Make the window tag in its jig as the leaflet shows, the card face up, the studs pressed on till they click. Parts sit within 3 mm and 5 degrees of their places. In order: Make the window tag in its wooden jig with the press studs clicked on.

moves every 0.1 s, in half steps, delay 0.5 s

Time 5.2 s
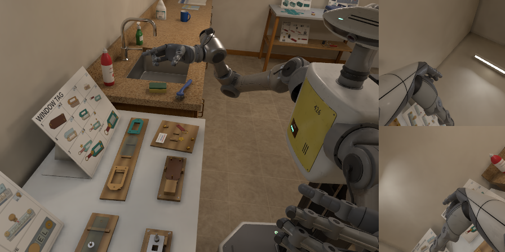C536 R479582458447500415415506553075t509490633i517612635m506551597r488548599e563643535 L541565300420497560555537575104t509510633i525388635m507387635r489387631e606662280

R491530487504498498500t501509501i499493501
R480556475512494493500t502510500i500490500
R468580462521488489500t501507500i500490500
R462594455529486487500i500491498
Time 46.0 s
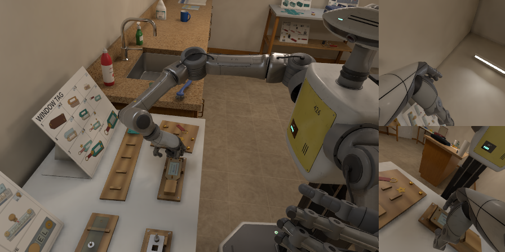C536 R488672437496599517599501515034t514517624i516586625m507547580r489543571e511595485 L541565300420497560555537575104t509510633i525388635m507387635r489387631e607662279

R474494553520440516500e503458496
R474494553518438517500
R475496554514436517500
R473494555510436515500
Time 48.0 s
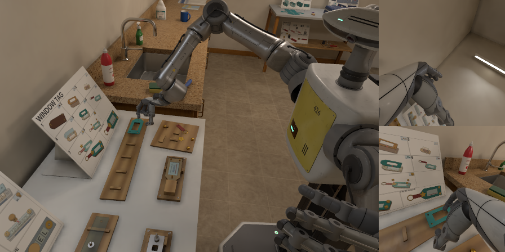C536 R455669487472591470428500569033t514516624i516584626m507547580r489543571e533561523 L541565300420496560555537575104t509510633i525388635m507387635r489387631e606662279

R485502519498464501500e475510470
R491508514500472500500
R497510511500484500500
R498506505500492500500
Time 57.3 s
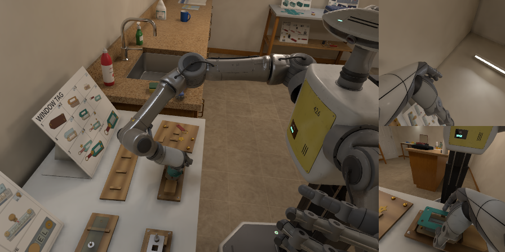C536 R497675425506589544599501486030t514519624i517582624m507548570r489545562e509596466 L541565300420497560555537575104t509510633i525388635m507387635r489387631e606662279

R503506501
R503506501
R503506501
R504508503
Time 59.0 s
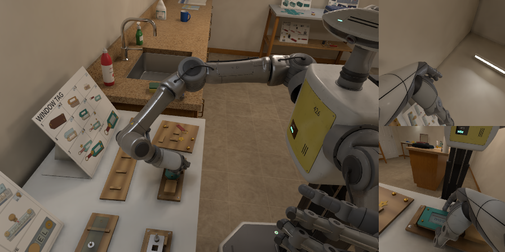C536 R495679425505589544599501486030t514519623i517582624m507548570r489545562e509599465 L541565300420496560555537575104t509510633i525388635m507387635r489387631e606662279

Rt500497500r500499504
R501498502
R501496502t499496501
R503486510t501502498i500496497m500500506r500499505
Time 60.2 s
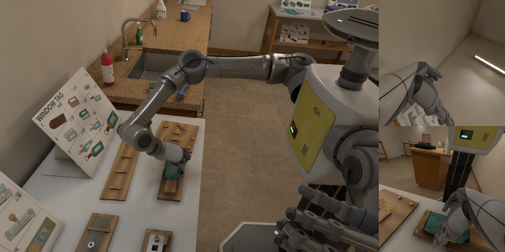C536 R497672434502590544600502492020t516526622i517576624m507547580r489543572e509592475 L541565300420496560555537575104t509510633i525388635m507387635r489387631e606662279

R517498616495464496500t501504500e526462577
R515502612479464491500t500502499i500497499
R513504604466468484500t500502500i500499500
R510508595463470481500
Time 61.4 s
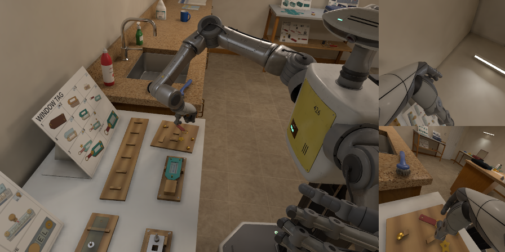C536 R503673492490598515584500555008t517533623i518568624m507547580r489543572e528576522 L541565300420496560555537575104t509510633i525388635m507387635r489387631e606662279

R499510507
R495522512
R494532514
R494532514499498503500
R497530511
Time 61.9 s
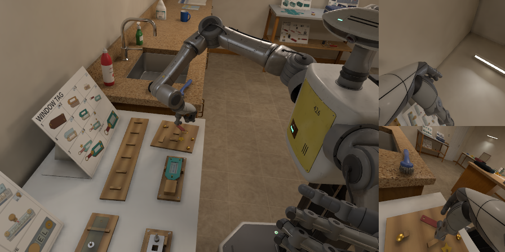C536 R503674493491599514583500556008t517533623i518568624m507547580r489543572e528577522 L541565300420496560555537575104t509510633i525388635m507387635r489387631e606662279

R498526508
R500520504
R501512502
R501508502
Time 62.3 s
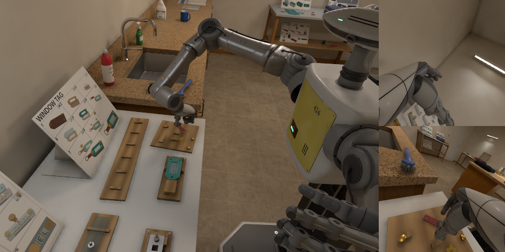C536 R502679495491599514583499556008t517533623i518568624m507547580r489543572e528580522 L541565300420497560555537575104t509510633i525388635m507387635r489387631e606662279

R501504502
hold
hold
Rt501504500i501496500
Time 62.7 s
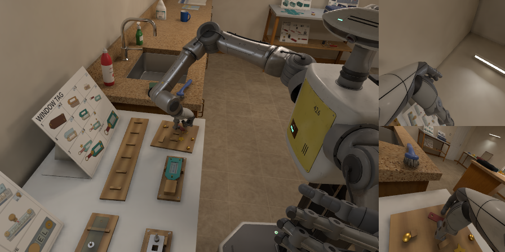C536 R501685496490599514582500557008t517533623i518568624m507547580r489543572e527583522 L541565300420497560555537575104t509510633i525388635m507387635r489387631e606662279

Rt501506500i501495500
Ri501494500
Rt500502500i500497500
Rt500504498i500496498m500500499r500500499
Rt501506498i501495497m500500496r500500497
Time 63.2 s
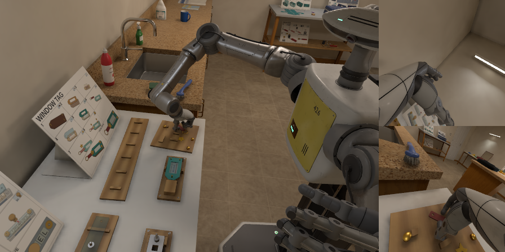C536 R501685496490599514582500557007t517534623i518567624m507547580r489543572e527583522 L541565300420497560555537575104t509510633i525388635m507387635r489387631e606662279

hold
Rt501506498m500500496r500500497
R503496501m500500497r500500497
R503494501m500500497r500500497
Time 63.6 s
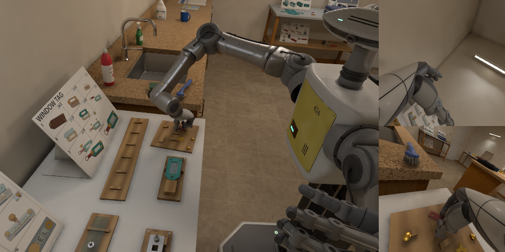C536 R501685496490599514582500557003t517536623i519564625m507547580r489543571e527583522 L541565300420496560555537575104t509510633i525388635m507387635r489387631e606662279

R501490502m500500497r500500497
R501484502
R503478501m500500497r500501497
R503474501e502478499
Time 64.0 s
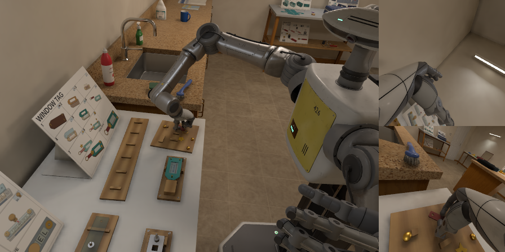C536 R501685496490599514582500557003t517537623i519564624m507547575r489543567e527583522 L541565300420497560555537575104t509510633i525388635m507387635r489387631e606662279

R503472501
R501474502i500495498m500501499r500502499
R501482502
hold
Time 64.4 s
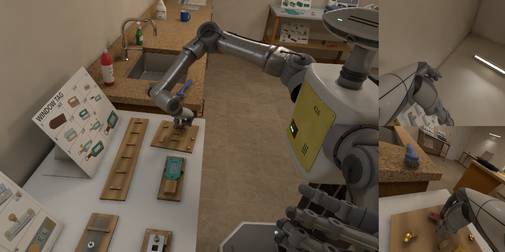C536 R501682496490599514582501557003t517537623i519564624m507547571r489544563e528581522 L541565300420497560555537575104t509510633i525388635m507387635r489387631e606662279

R503498501
hold
hold
R502486483503506501500
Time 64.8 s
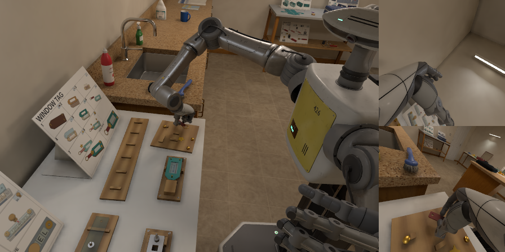C536 R501677496490598514582501557003t517537623i518564624m507548570r489546562e529578523 L541565300420496560555537575104t509510633i525388635m507387635r489387631e606662279

R502474462505512502500
R499470426511518508500
R500474398517524511500
R497482381523526513500
R498488378526526511500
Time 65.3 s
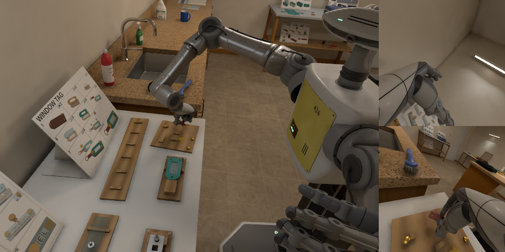C536 R501677496490598514582500557003t517537623i518564624m507548570r489546562e528577522 L541565300420497560555537575104t509510633i525388635m507387635r489387631e606662279

R497494377523526508500
R497496377515526508500e460526383
R497498381506524503500
R496500384498524501500
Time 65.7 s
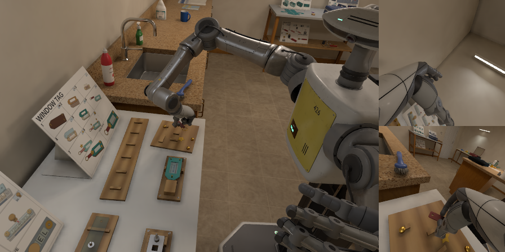C536 R501671480487596525590500544003t517537623i518564624m507548570r489546562e520578508 L541565300420497560555537575104t509510633i525388635m507387635r489387631e606662279

R496502384490526499500
R495504385484526500500
R494506387479524500500
R495510389478524501500
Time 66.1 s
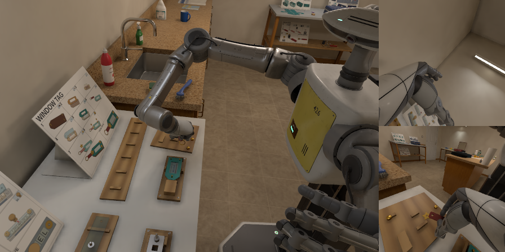C536 R499670455488590542596500527003t517537623i518564624m507548570r489546562e511583485 L541565300420497560555536575104t509510633i525388635m507387635r489387631e606662279

R494512396479524500500
R495514410485524501500
R495518437490518503500
R496518463495512503500
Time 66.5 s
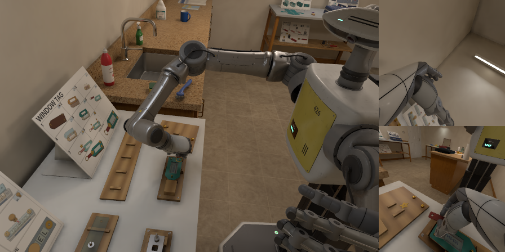C536 R498671430497593538600500509003t517537623i518564624m507548570r489546562e509590471 L541565300420497560555536575104t509510633i525388635m507387635r489387631e607662279

R499512485
hold
hold
R502498504498500501500
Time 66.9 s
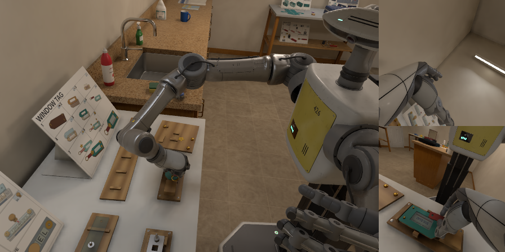C536 R497674408503596527600500491003t517537623i518564624m507548570r489546562e509597461 L541565300420497560555536575104t509510633i525388635m507387635r489387631e607662279

R499498503
R493496504502502499500
R486496503504504498500
R486498503504504498500
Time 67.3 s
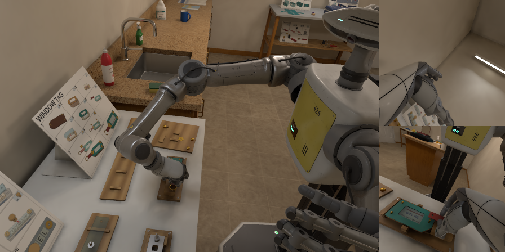C536 R497676406503596526599500489003t517537623i518564624m507548570r489546562e509599459 L541565300420497560555537575104t509510633i525388635m507387635r489387631e606662279

R491502505
R497504504t500506498
R501506502t500506498
R501506502t500506498
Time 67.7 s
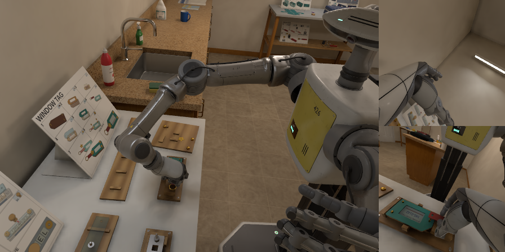C536 R495675406503596527599500488003t517537623i518564624m507548570r489546562e509599458 L541565300420496560555537575104t509510633i525388635m507387635r489387631e606662279

R501506502t500506498
R503504501t500506498
R504504503t500506498
R504504503t500506498
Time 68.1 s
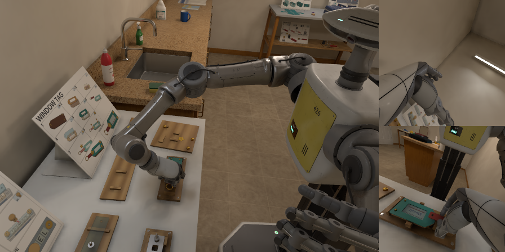C536 R493676406505596528599499486003t517537623i518564624m507548570r489546562e510601457 L541565300420497560555537575104t509510633i525388635m507387635r489387631e606662279

R502504504t500506498
R503504501t500506498
Rt500506498
Rt500506498
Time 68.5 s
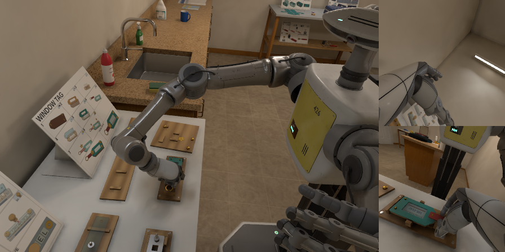C536 R493678406504596528599499486003t517537623i518564624m507548570r489546562e510602456 L541565300420497560555537575104t509510633i525388635m507387635r489387631e606662279

R502498504t500506498
Rt500506498
Rt500506498
Rt500505498i501496498
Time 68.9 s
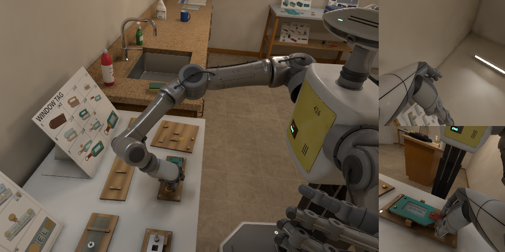C536 R493679406504596528599499486003t517537623i518564624m507548570r489546562e510602456 L541565300420497560555537575104t509510633i525388635m507387635r489387631e606662279

Rt500502499i500499499
Rt500499500i500501500
hold
Rt500498500i500501500
Rt500497500i500503500m500499503r500499503
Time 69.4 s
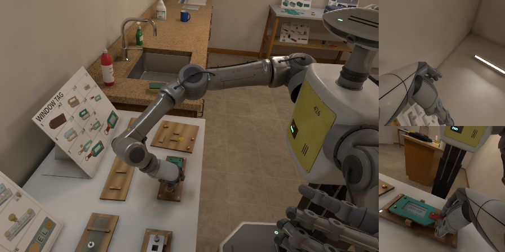C536 R493679406504596528599499486003t517537623i518564624m507548570r489546562e510602456 L541565300420496560555537575104t509510633i525388635m507387635r489387631e606662279

Rt499496500i499504500m500500506r500499505
Rm500500507r500499506
Rt500499500m500500506r500499505
Rm500499504r500499504
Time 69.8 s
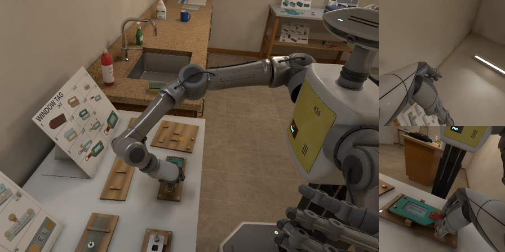C536 R493679406504596528599499486005t517536623i518565624m507548570r489546562e510602456 L541565300420496560555537575104t509510633i525388635m507387635r489387631e606662279

Rm500500502
R501496502m500500502
R503490505i500499499
R506476520
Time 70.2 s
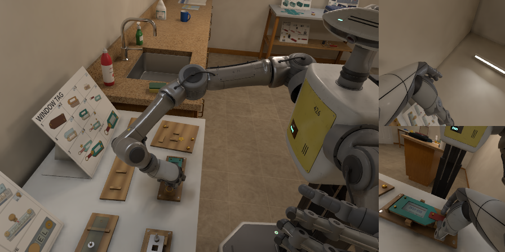C536 R493679406504596528599499486010t517532623i518569624m507547576r489545568e510602456 L541565300420496560555537575104t509510633i525388635m507387635r489387631e606662279

R509464538501496502500
R514462560503476501500r500500501
R521470577506452499500
R522480583516440500500
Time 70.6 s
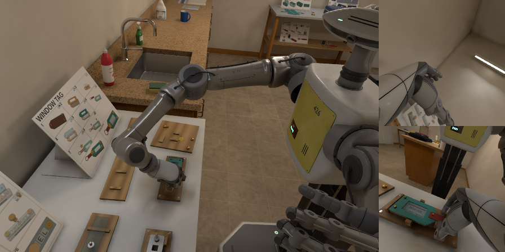C536 R493679406504596528599499486010t517533623i518569624m507547580r489544571e510602457 L541565300420496560555537575104t509510633i525388635m507387635r489387631e606662279

R521486582522438502500
R521490577525438505500e501450497
R523492576525440509500e502450495
R524494578524438510500e503454501
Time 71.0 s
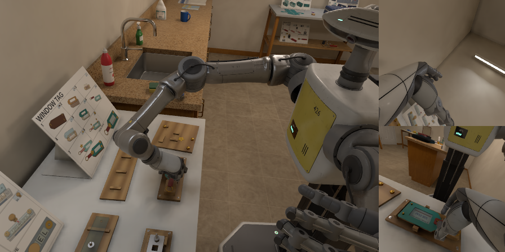C536 R495673415500596529600501497009t517533623i518569623m507547580r489544571e509594465 L541565300420496560555537575104t509510633i525388635m507387635r489387631e606662279

R523496581519438510500e504458507
R522498583513436507500e506454520
R520498583505436502500
R520500583499434494500
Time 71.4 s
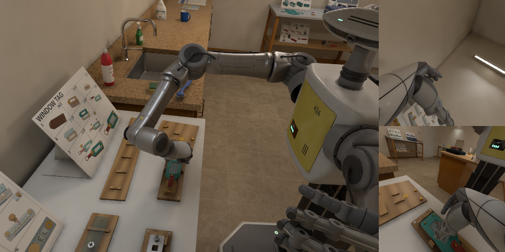C536 R499670431482591539591501540009t517533623i518569623m507547580r489544572e509583467 L541565300420496560555537575104t509510633i525388635m507387635r489387631e606662279

R517500582495436487500
R515502578494438480500
R513502575495438473500
R511504571496438472500
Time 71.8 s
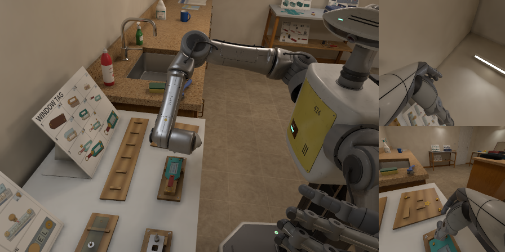C536 R502669447459584534565500576009t517533623i518569623m507547580r489544572e510573472 L541565300420496560555537575104t509510633i525388635m507387635r489387631e606662279

R509506568499440473500
R509510559502444478500e532470564
R507512551502448487500e530484559
R505512534502462495500e522506549
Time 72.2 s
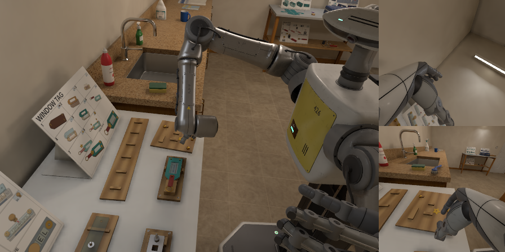C536 R505670462457590511524500597009t517533623i518569623m507547580r489544572e515565488 L541565300420496560555537575104t509510633i525388635m507387635r489387631e606662279

R504514520501476497500e515516540
R503508510e506512520
hold
hold
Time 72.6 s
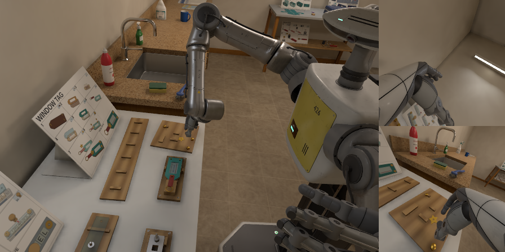C536 R507673475473596494478500597009t517533623i518569623m507547580r489544572e522559503 L541565300420496560555537575104t509510633i525388635m507387635r489387631e606662279

R503500501
R501502502
R494510501
R488520499
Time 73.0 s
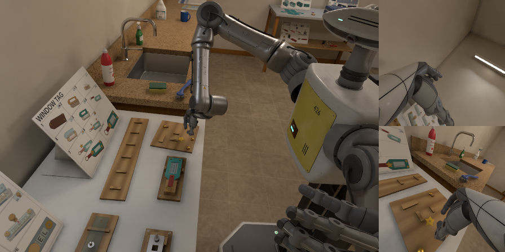C536 R507674478475596491467500594009t517533623i518569623m507547580r489544572e524560509 L541565300420497560555537575104t509510633i525388635m507387635r489387631e606662279

R485528497502500499500
R486532496
R490530499
R493526499
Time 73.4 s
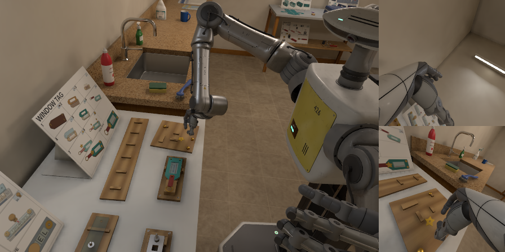C536 R507675478475596492467500595009t517533623i518569623m507547580r489544572e523561508 L541565300420496560555537575104t509510633i525388635m507387635r489387631e606662279

R498518501
R500512500
R501508502
R501506502
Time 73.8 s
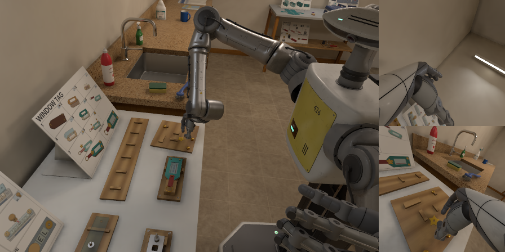C536 R504681477476597492467499595009t517533623i518569623m507547580r489544572e521567506 L541565300420497560555536575104t509510633i525388635m507387635r489387631e606662279

hold
hold
Rt500504500i500497500
Rt501505500i501496500
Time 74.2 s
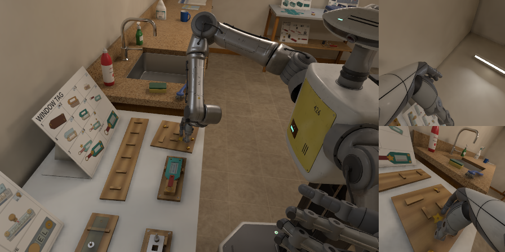C536 R503685477476597492467499595009t517533623i518569623m507547580r489544572e520570505 L541565300420497560555537575104t509510633i525388635m507387635r489387631e607662279

Rt501505500i501495500
Rt501505500i501495500
Rt500502499i500499499
Rt500505498i500496498m500500498r500500498
Rt501506497m500500496r500500497
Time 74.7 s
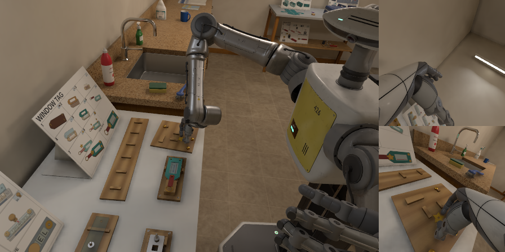C536 R503685477476597492467499595005t517535623i518567624m507547580r489544572e519570505 L541565300420496560555537575104t509510633i525388635m507387635r489387631e606662279

Rt501506498i501495498r500500497
Rm500500497r500500497
R504498503m500500497r500500497
R501496502m500500497r500500497
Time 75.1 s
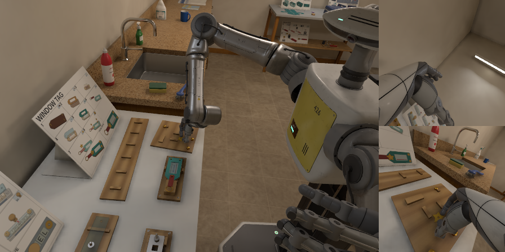C536 R503685477476597492467499595004t517537622i519566624m507547580r489544571e519570505 L541565300420496560555537575104t509510633i525388635m507387635r489387631e606662279

R501494502m500500497r500500497
R501490502m500500497r500501497
R504484503t500504499i500496498
R503478501t500503499m500501499
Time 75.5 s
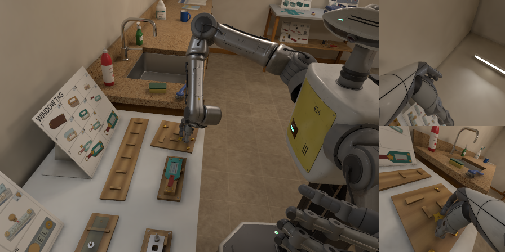C536 R503685477476597492467499595004t517537622i519566624m507547575r489544567e520570505 L541565300420496560555537575104t509510633i525388635m507387635r489387631e606662279

R503474501m500501501r500500501
R501472502
R501476502t500504499m500500502
R501484502
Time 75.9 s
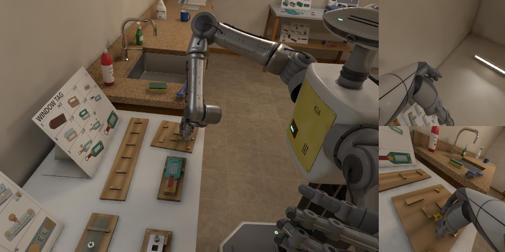C536 R503683477476597492467499595004t517537622i519566624m507547571r489545563e520568506 L541565300420496560555537575104t509510633i525388635m507387635r489387631e606662279

R501492502
hold
hold
R501484488498494501500
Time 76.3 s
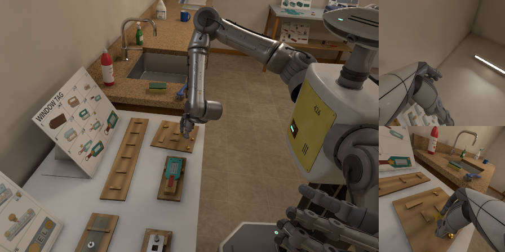C536 R503678477475597492467499595004t517537623i518566624m507548572r489545564e522564507 L541565300420496560555537575104t509510633i525388635m507387635r489387631e606662279

R497470470497484504500e500474479
R492466439494472510500
R488472411491464516500
R486482394486462521500
R484490390485460519500t500505498m500500499
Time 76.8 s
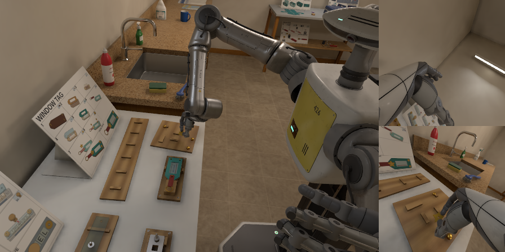C536 R503677477476597492467499594004t517537623i518565624m507548573r489545564e522562507 L541565300420496560555537575104t509510633i525388635m507387635r489387631e606662279

R483496389490460510500t500505498i501496498e477504440
R482498387497460499500t500506498i501495498m500500498r500500499e481494426
R479502384509460491500t500506498m500500498r500501498e483486414
R480506388517460484500t500506498e487484409
